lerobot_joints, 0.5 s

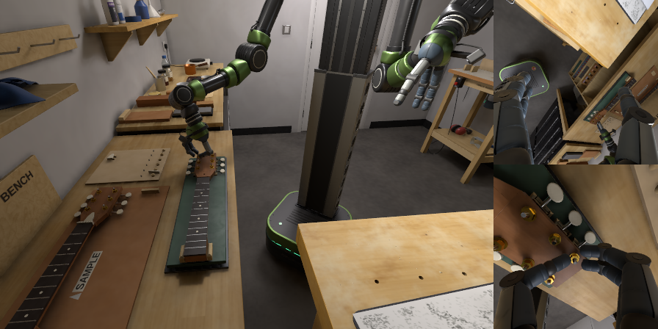R joints 13 26 56 30 -93 69, 593 -305 52, 2 -15 -99, 11 -98 15, 12, tips 0 -15 129, 12 14 131, -12 14 131. L joints 32 -4 141 40 -92 148, 440 323 349, 27 -9 -96, 91 -31 29, 126, tips 0 75 145, 12 -74 147, -12 -74 147. Torso joints 831. Base. Camera 1137 335 557, -67 -49 -56, -58 81 -2
{"right_j1.pos": 13.2, "right_j2.pos": 25.5, "right_j3.pos": 56.2, "right_j4.pos": 29.6, "right_j5.pos": -92.8, "right_j6.pos": 69.0, "right_grip.pos": 10, "right_thumb_x.pos": 0.0, "right_thumb_y.pos": -15.1, "right_thumb_z.pos": 129.4, "right_index_x.pos": 11.5, "right_index_y.pos": 13.9, "right_index_z.pos": 130.7, "right_middle_x.pos": -11.5, "right_middle_y.pos": 14.4, "right_middle_z.pos": 130.9, "left_j1.pos": 32.0, "left_j2.pos": -3.6, "left_j3.pos": 141.0, "left_j4.pos": 40.5, "left_j5.pos": -92.4, "left_j6.pos": 148.4, "left_grip.pos": 100, "left_thumb_x.pos": 0.0, "left_thumb_y.pos": 75.2, "left_thumb_z.pos": 145.4, "left_index_x.pos": 11.5, "left_index_y.pos": -74.1, "left_index_z.pos": 146.5, "left_middle_x.pos": -11.5, "left_middle_y.pos": -74.1, "left_middle_z.pos": 146.5, "t1.pos": 831.1, "forward.pos": 0.0, "left.pos": 0.0, "turn_left.pos": 0.0}

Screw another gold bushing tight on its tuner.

{"right_j1.pos": 11.1, "right_j2.pos": 29.6, "right_j3.pos": 49.3, "right_j4.pos": 17.7, "right_j5.pos": -105.3, "right_j6.pos": 34.7, "right_grip.pos": 2, "right_thumb_x.pos": 0.0, "right_thumb_y.pos": -10.1, "right_thumb_z.pos": 129.4, "right_index_x.pos": 11.5, "right_index_y.pos": 8.9, "right_index_z.pos": 130.7, "right_middle_x.pos": -11.5, "right_middle_y.pos": 9.4, "right_middle_z.pos": 130.9, "left_j1.pos": 32.0, "left_j2.pos": -3.7, "left_j3.pos": 141.0, "left_j4.pos": 40.5, "left_j5.pos": -92.4, "left_j6.pos": 148.4, "left_grip.pos": 100, "left_thumb_x.pos": 0.0, "left_thumb_y.pos": 75.2, "left_thumb_z.pos": 145.4, "left_index_x.pos": 11.5, "left_index_y.pos": -74.1, "left_index_z.pos": 146.5, "left_middle_x.pos": -11.5, "left_middle_y.pos": -74.1, "left_middle_z.pos": 146.5, "t1.pos": 831.0, "forward.pos": 0.1, "left.pos": 0.0, "turn_left.pos": 0.0}
